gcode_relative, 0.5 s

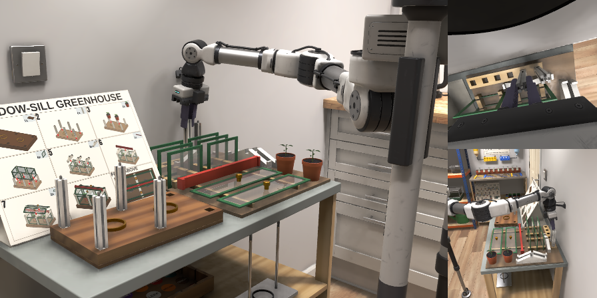R 911 -103 138, 18 -1 -98, -1 -100 1, 17. Base. Camera -202 957 446, 65 -72 -25, -74 -67 1

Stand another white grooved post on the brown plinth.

G91 G1 X-24.6 Y43.6 Z75.9 A0.0 B0.0 C0.0 S0.4
